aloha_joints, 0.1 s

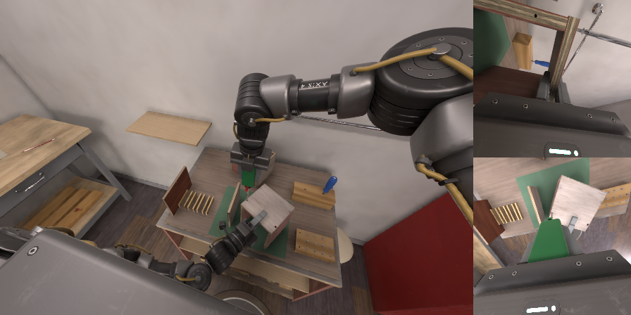R joints 109 -15 -110 83 -67 21 8, 468 91 351, 1 0 -100, 2 -100 0, 42. L joints 9 23 -78 103 48 -4 -76, 432 18 184, 87 -50 0, 0 0 100, 11. Torso joints 909. Base. Camera 124 24 805, 66 21 -72, 30 -95 0
[0.150, 0.401, -1.369, 1.797, 0.837, -0.076, -1.318, 0.10, 1.910, -0.261, -1.922, 1.445, -1.169, 0.373, 0.137, 0.38, 0.909, 0.000, 0.000, 0.000]

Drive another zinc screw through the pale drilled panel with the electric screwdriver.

[0.151, 0.399, -1.369, 1.782, 0.837, -0.061, -1.312, 0.00, 1.901, -0.260, -1.928, 1.440, -1.164, 0.369, 0.133, 0.29, 0.908, 0.000, 0.000, 0.000]
